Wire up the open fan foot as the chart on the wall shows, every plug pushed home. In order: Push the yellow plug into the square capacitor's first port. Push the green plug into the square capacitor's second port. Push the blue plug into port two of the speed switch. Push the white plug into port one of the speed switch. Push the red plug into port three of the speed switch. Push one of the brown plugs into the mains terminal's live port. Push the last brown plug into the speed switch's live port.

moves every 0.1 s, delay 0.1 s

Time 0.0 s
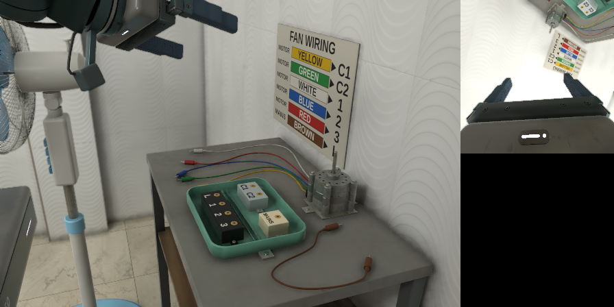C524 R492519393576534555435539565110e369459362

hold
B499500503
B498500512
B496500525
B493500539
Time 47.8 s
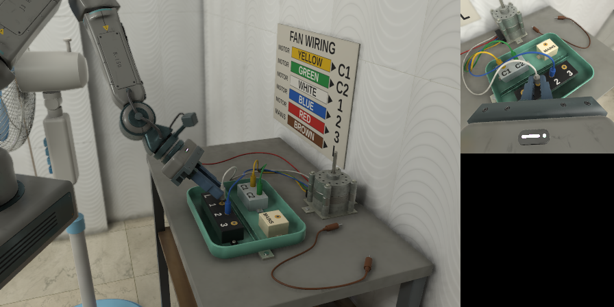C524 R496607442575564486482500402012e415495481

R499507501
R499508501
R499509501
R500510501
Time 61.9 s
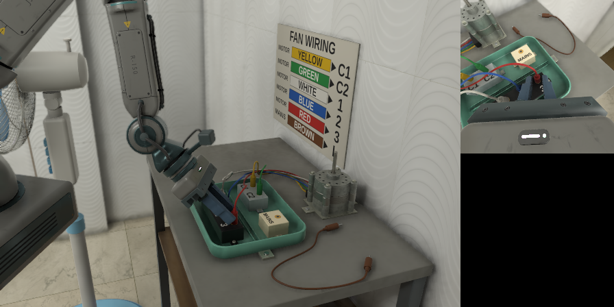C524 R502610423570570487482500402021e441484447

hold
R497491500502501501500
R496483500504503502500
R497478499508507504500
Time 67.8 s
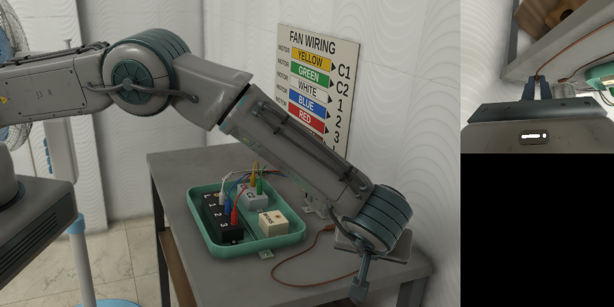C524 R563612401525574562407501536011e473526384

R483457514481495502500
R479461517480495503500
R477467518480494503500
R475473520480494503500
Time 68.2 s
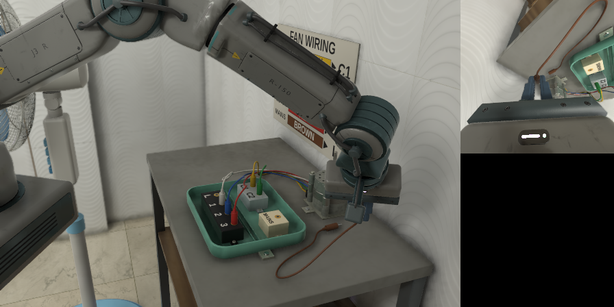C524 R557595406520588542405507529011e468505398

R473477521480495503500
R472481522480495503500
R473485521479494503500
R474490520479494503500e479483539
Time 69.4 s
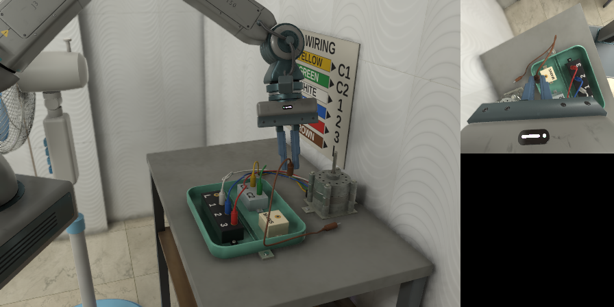C524 R529585428509593464400509499011e446489447

R493523505480494503500
R496527502480495503500
R497529501481495502500
R498528500486496501500
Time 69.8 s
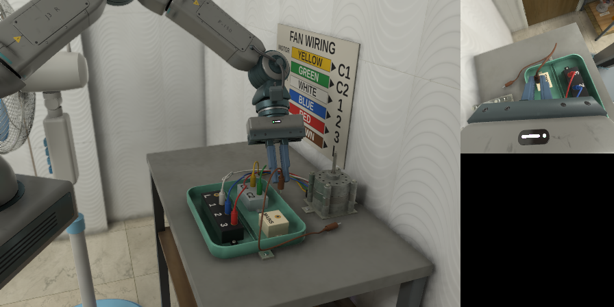C524 R525595429509580440401503489011e446500463

R499523500492498501500
R500514499
hold
hold
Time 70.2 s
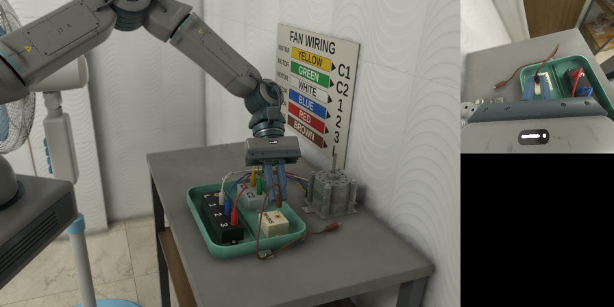C524 R525604430510571430401500485011e447512470

hold
hold
R500501500
R500503500
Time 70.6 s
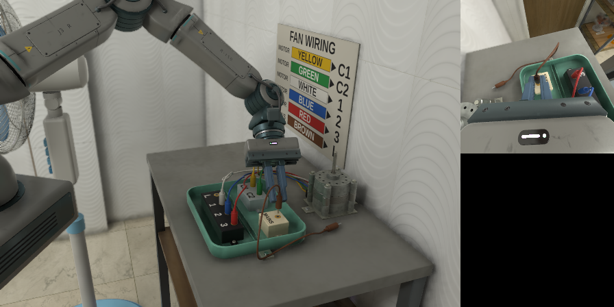C524 R525604430510571430401500485011e447511470

R500506500
R500506500
R499506500
R499506500
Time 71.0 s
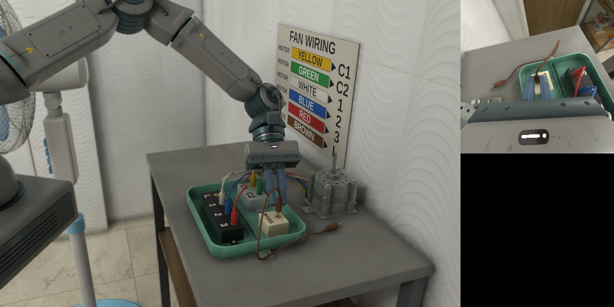C524 R525606430510571430401500485011e448513470

R500507500
R500507500
R500508500
R500508500
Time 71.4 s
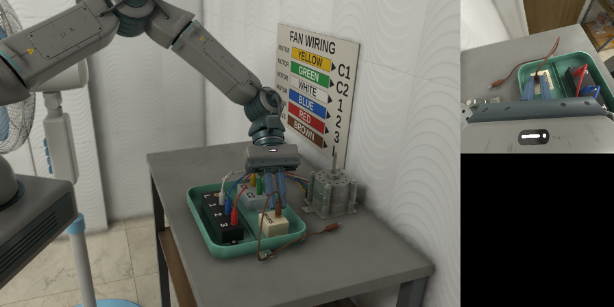C524 R525608429510571430401500485011e448514471

R500509500
R500511500
R500510500
R500508500
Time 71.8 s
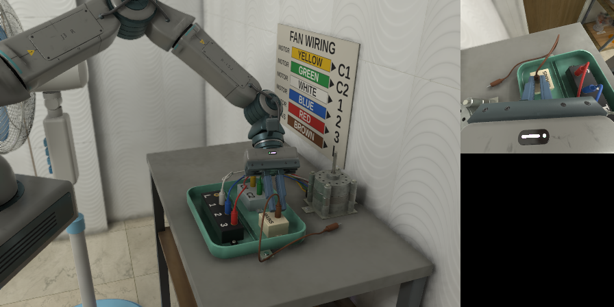C524 R525610429510570429401500485011e449516471

hold
hold
R500503500
R500499500
R500498500
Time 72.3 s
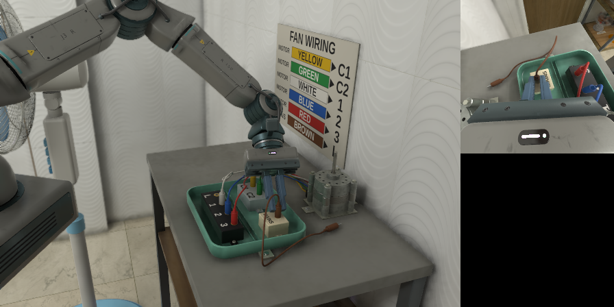C524 R525610429510570430401500485011e448516471

hold
hold
R500500500
R500502500499500500510
hold
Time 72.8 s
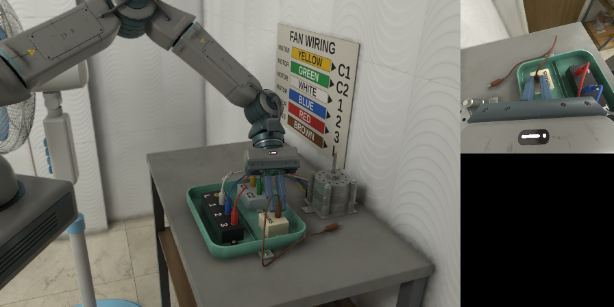C524 R525610429510571430401500485011e449515471

R500501500
hold
hold
hold
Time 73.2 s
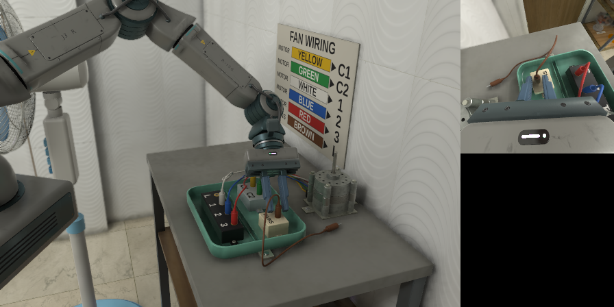C524 R525610429510570430401500485021e449516471

hold
R500500500
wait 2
R500491504502501499500
R501482507504502498500e496483493
R502474508508506495500e497475487
R504474507512510494500
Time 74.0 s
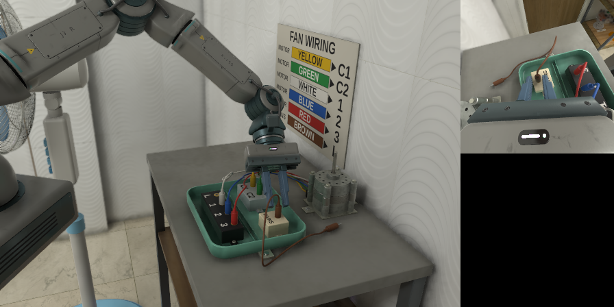C524 R525606431510572431401501487021e448513470

R507475506514512493500
R508478505514512492500
R510481503514511492500
R511483502515511492500
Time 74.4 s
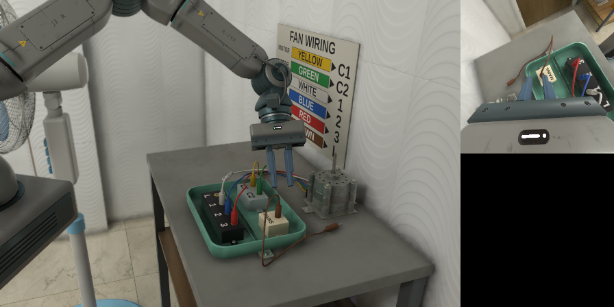C524 R527597433508582444401512503021e447503463

R513486500515512492500
R514488500515512492503
R515491499514512493500
R515493499514511493506
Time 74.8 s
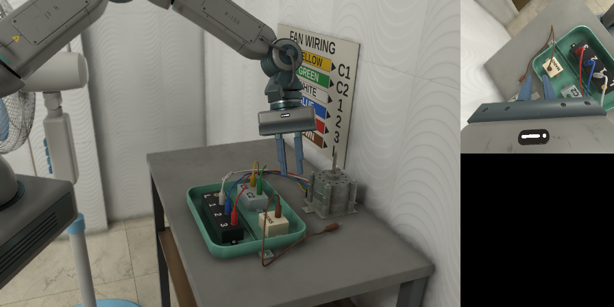C524 R532591434510591460405520522021e448496455

R515497498514511492500
R516499498515512492503
R516502497515512492500
R516505497515511492503
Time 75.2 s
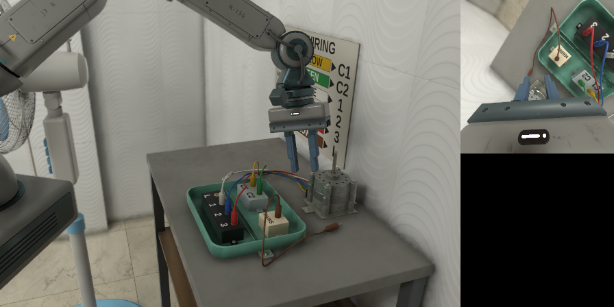C524 R539589433515596477412524542030e451494447

R515508498514511492500
R514510498514512492500
R514513498514512492500
R514515498515512492500
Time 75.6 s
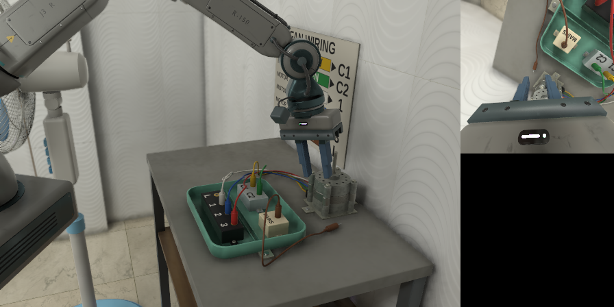C524 R545591432523597493423523560033e454493440

R512518498515511492500
R511521498515511492503
R509524499514511492500
R509526499515512492500
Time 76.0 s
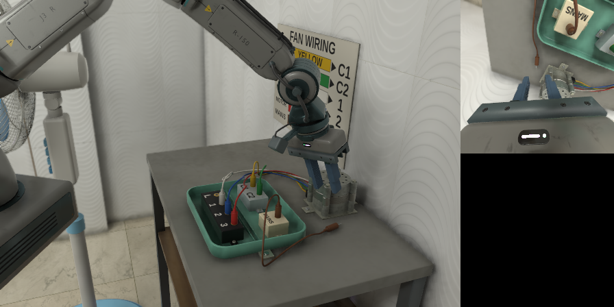C524 R550599431534594509436516575035e458494432

R507528500515511492500
R505529499514511492500
R503526499512510493500
R501522499510508495500
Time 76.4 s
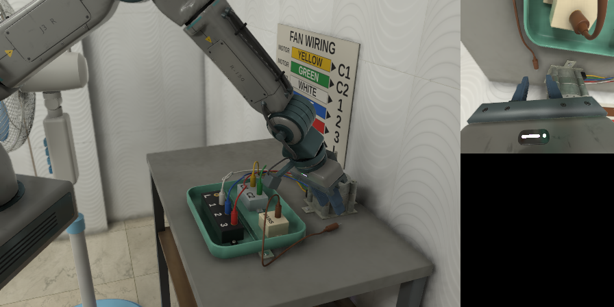C524 R553610431546586520451506587036e464497416

R501511499506504497500
R500504500
hold
hold
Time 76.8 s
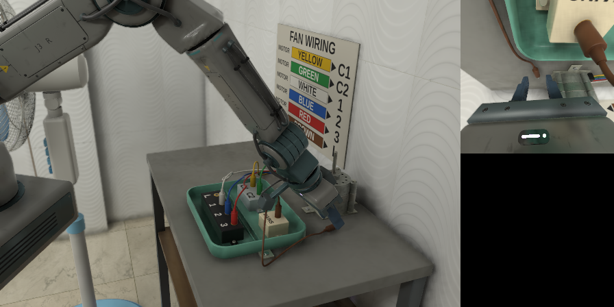C524 R554616430552582524458500591036e466502402

hold
R500503499500495500487
R501506499500491500500
R501509498500490500500
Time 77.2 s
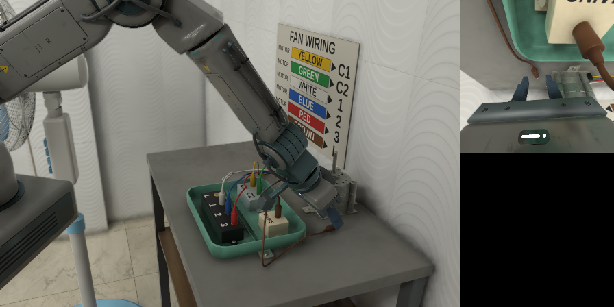C524 R554616431551582525456500590033e467502401

R500508500500492500500
R499508500500495500500
R501505499
R500503500
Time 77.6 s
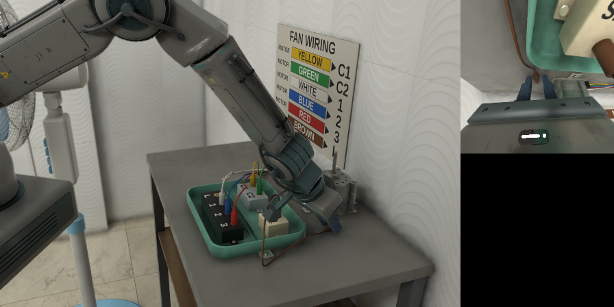C524 R554619430548582531446500584023e468506397

hold
R499501501500500500477
hold
R500501500
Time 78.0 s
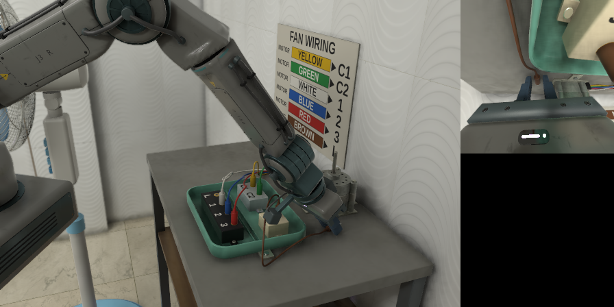C524 R554620430548582531446500584014e469507397

hold
hold
hold
R500491500499499501500
R498480501497498501500
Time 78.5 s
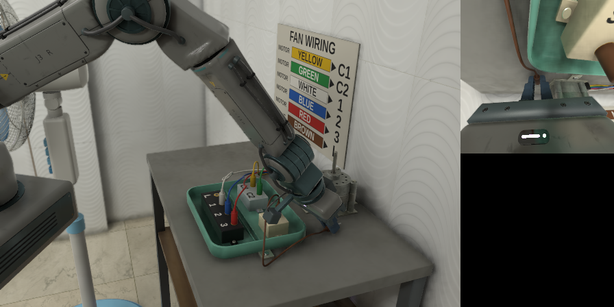C524 R554620430548582531446500584011e469507397

R495467503492495503500e486471539
R490462504488493505500
R485460506485492507500
R480461508484491508500
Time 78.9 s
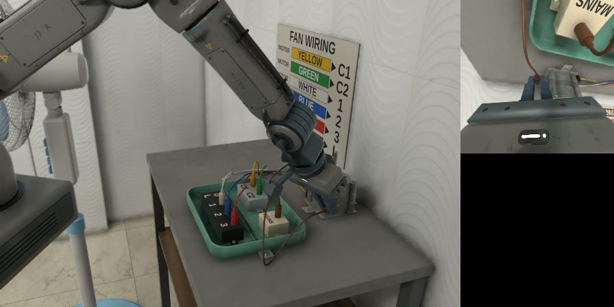C524 R551607431542587525439507579011e464497410

R475464510483491508500
R472468511483491507500
R468473512483491507500
R466476512483491507500
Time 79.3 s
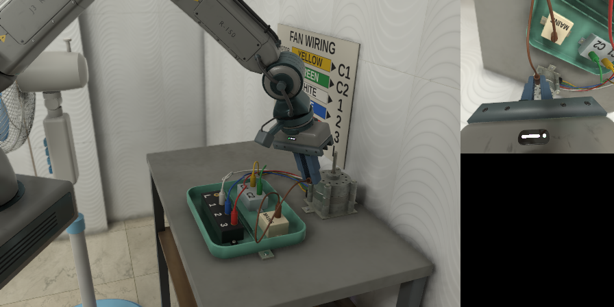C524 R541594436531595509428517568011e453487430

R464479512483490508500
R463483513484490508500
R464486513484491508500
R464489513483491508500
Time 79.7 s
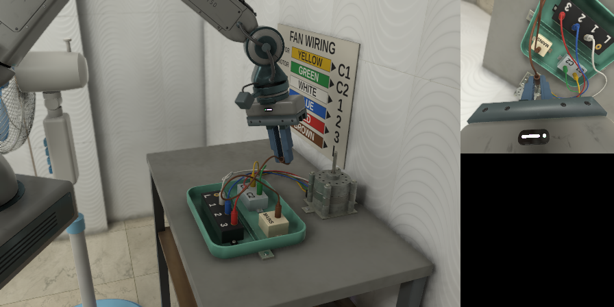C524 R527586441521597491418522553011e441482443

R465492513483490507500e477496523
R465495513483490507500
R467498511484491508500
R470500511484491508500
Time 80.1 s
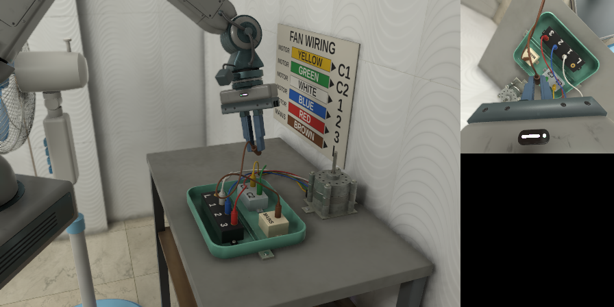C524 R512583446514595471410524536011e432480452

R472503510484491508500
R475505508484491507500
R478508507484490507500
R481511506483490507500
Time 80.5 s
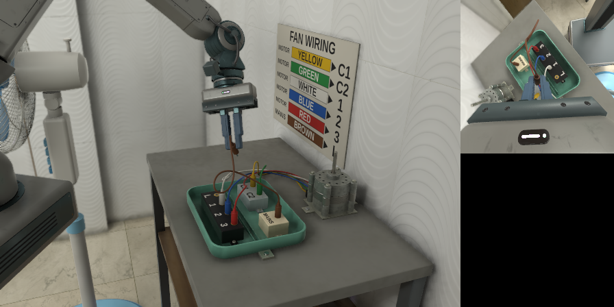C524 R501584450509587452404521519011e426482462

R484514505484491507500
R487516504484491507500
R490519503484491508500
R492521502484491508500
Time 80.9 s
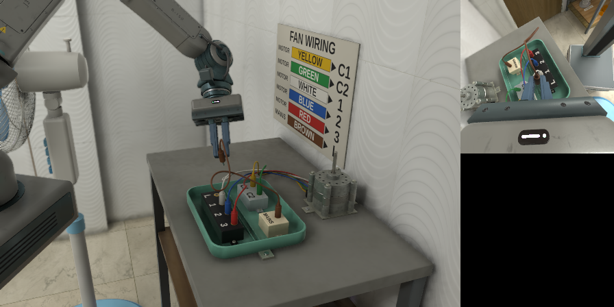C524 R495590451509575435401513502011e423490472

R494525501484491507500
R496526500485491506500
R498525500489493505500e505528516
R499521500494495503500
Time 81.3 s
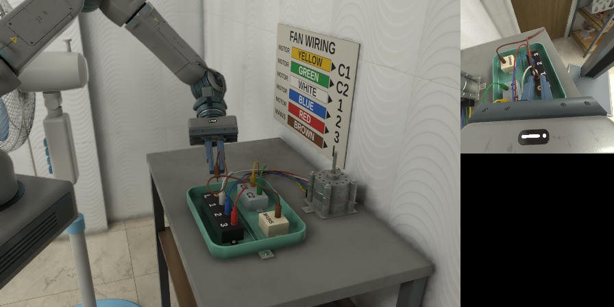C524 R493600452511560421401502488011e424503482

R500513499498498501500
hold
hold
hold
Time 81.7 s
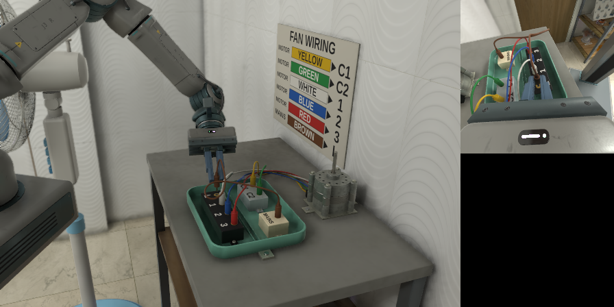C524 R493604452513558419401500485011e425508485

hold
hold
R500502499
R499504499
R499506499
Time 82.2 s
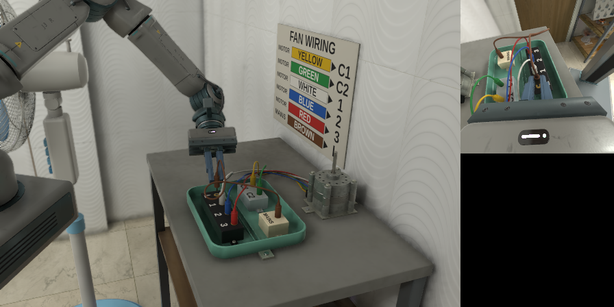C524 R493605452512558419401500485011e425508485

R499506500
R500506500
R500506500
R500506500
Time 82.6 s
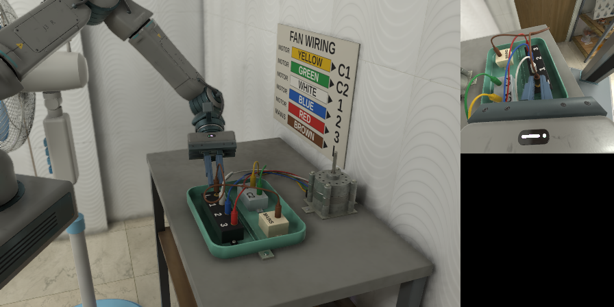C524 R493607452512558419401500485011e425510486

R500507500500500501500
R500508500
R500508500
R500510500
